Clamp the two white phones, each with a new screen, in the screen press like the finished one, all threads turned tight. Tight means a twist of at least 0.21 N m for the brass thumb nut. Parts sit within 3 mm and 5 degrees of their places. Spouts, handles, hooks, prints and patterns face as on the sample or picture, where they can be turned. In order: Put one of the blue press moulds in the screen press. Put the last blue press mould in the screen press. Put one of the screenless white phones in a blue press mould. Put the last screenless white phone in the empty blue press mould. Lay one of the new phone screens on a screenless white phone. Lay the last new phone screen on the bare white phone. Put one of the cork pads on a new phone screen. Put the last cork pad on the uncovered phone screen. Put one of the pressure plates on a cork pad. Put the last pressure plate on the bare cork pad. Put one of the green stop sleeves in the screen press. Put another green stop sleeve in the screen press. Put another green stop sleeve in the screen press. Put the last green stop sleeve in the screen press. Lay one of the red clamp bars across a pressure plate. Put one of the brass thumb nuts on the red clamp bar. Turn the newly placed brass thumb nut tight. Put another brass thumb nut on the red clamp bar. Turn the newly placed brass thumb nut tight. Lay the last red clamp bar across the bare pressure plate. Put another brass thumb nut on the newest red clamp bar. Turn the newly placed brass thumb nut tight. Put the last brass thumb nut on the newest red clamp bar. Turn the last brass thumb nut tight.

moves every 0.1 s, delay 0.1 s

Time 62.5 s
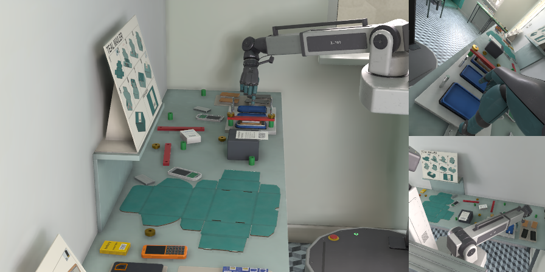C522 R552721910499600501490501400065t515491622i516603619m506539593r491531578l482532570e570666922

Rm500497494
R499497500500501500500t500502500i499498501
R497490500500501499500t500506500i499494502
R492482498500501499500t500509500i499492503
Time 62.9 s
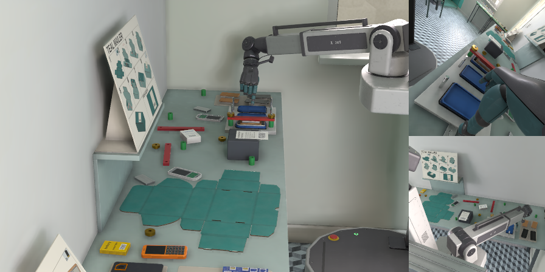C522 R552720910499600501489501401063t515491622i516602619m506536587r491531578l482532570e570665922

R481476494500502499500t500511500i500490503
R471476489499503499500t500509499i500490498
R463482487499504498500t500510493i500489492
R459490485500504498500t500510487i500494492
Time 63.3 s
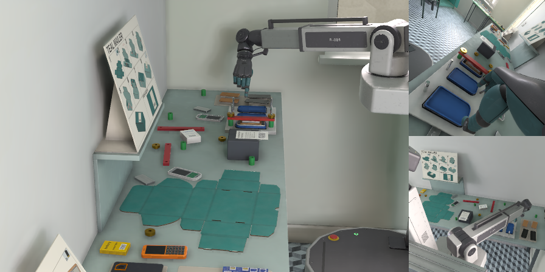C522 R543711907501600500486501401044t515503622i515589621m506536587r491531578l482532570e564658921

R456495484500504499500t501509487i500497493
R456499484499505499500t500501496i500496493
R456504484499505499500t500502496
R458509485499505499500t500503498i500497500r500500499
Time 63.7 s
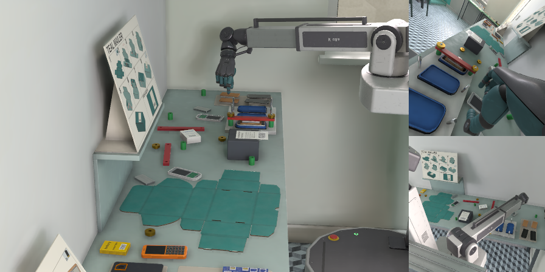C522 R523709900505600500479501402032t515512611i515582610m506536587r491531578l482532570e544657915

R460516486499504499500t500501499i500501500
R466524488499504499500t500500499i500500499
R474532491500504499500
R484534494500503499500
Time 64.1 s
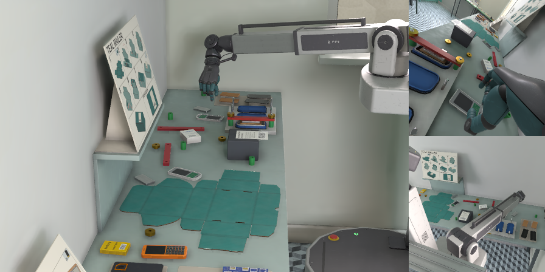C522 R508718895507600499474500404030t515514608i515581609m506536587r491532578l482532570e531665912

R492528497t500500499i500500499
R497518499
R500508500500501501500
hold
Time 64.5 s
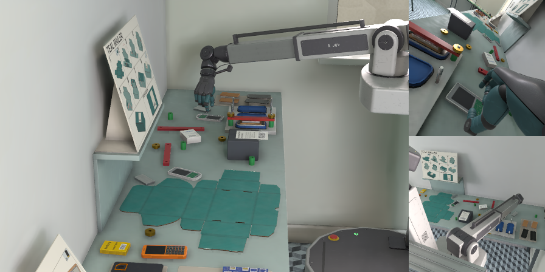C522 R506727894507600498472500404030t515514607i515581608m506536587r491532578l482532570e528672911

hold
hold
R500507501
R501513501499501500500
